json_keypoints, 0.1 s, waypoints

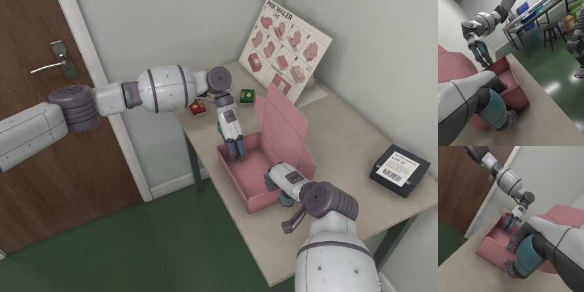R 815 -64 85, 12 30 -95, 24 92 32, 28, tips 21 34 153, 30 81 155, 5 85 160. L 855 184 19, -2 -9 -100, 25 96 -10, 7, tips 22 -45 150, 31 -71 152, 6 -72 151. Base. Camera 390 -424 864, 39 57 -72, 78 -62 -7
{"right": {"points": [800.7, -100.4, 198.2, 809.2, -86.2, 76.9, 820.8, -42.0, 92.5], "thumb": [21.1, 34.2, 153.0], "index": [29.7, 81.3, 154.7], "middle": [5.2, 84.5, 160.4]}, "left": {"points": [857.4, 195.5, 138.8, 858.7, 197.0, 18.1, 851.9, 171.4, 20.7], "thumb": [21.9, -44.5, 150.1], "index": [30.6, -70.9, 151.7], "middle": [5.9, -72.3, 151.4]}, "base": [0.0, 0.0, 0.000]}

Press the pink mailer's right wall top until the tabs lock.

{"right": {"points": [802.3, -98.2, 196.9, 809.4, -86.1, 75.3, 821.3, -41.6, 90.0], "thumb": [21.5, 35.0, 152.9], "index": [29.4, 82.2, 154.8], "middle": [5.6, 83.1, 155.5]}, "left": {"points": [857.7, 197.4, 135.0, 860.0, 201.7, 14.0, 851.7, 170.1, 17.2], "thumb": [21.6, -38.6, 151.1], "index": [30.6, -77.7, 152.8], "middle": [5.9, -78.9, 152.6]}, "base": [-0.2, 0.0, 0.000]}
